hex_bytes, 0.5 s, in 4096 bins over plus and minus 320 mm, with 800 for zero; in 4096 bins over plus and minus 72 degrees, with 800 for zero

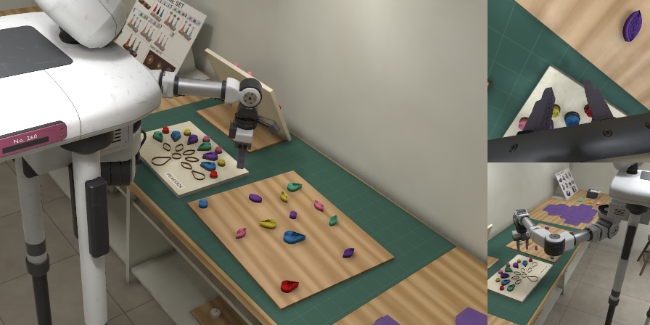R 103 971 1478, 0 100 0, -9 0 -100, 42. Base. Camera 1843, 6 55 83, 99 -11 0

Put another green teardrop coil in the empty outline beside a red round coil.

ACC87D8257FB7FF6769E4800800800
